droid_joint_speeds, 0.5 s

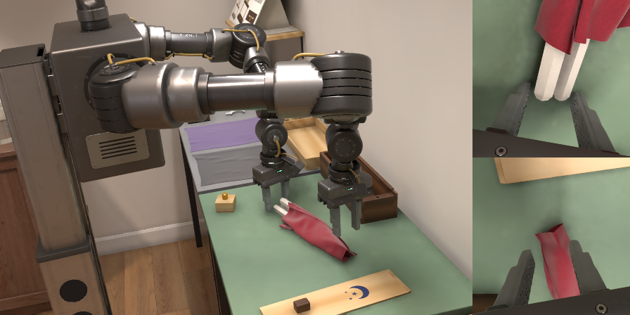R joints 94 32 -118 104 -64 -3 62, 497 -249 88, 0 0 -100, -99 -14 0, 40. L joints 83 3 -117 97 -63 -10 110, 432 45 16, 0 0 -100, -96 -28 0, 47. Torso joints 784. Base. Camera 41 -1227 749, 20 89 -40, 96 -27 -10

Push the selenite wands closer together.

[0.00, 0.00, 0.00, 0.00, 0.00, 0.00, 0.00, 0.64, 0.00, 0.04, 0.00, 0.05, 0.00, -0.02, 0.00, 0.91, 0.000, 0.000, 0.000, 0.000]
